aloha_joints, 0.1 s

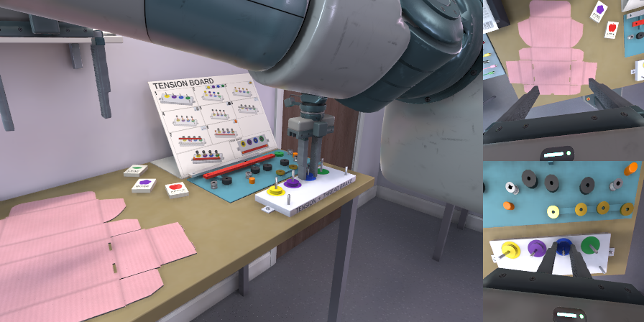R joints 80 34 -96 127 -103 86 -80, 450 -115 28, 0 0 -100, -10 -99 0, 32. L joints 137 74 -123 113 106 -98 36, 471 473 271, 0 0 -100, 0 -100 0, 128. Torso joints 672. Base. Camera -106 539 380, 75 -56 -35, -60 -80 0
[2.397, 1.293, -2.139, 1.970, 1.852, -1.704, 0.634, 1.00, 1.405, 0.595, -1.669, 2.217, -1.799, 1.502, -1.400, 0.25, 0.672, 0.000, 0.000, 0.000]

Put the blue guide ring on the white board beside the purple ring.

[2.397, 1.293, -2.139, 1.970, 1.852, -1.704, 0.634, 1.00, 1.405, 0.594, -1.669, 2.217, -1.797, 1.503, -1.400, 0.34, 0.672, 0.000, 0.000, 0.000]
